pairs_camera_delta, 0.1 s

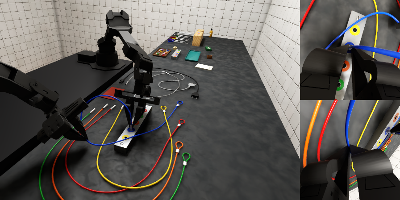R -195 115 567, 50 69 53, 73 -66 17, 2. L -60 79 622, -19 98 -1, -97 -19 17, 7. Camera 429, 6 -86 -50

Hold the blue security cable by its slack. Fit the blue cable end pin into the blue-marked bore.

R: grip=-2 | L: position x=+0 y=+5 z=+4 rotation rx=-1.3 ry=-0.8 rz=-0.1 grip=-7
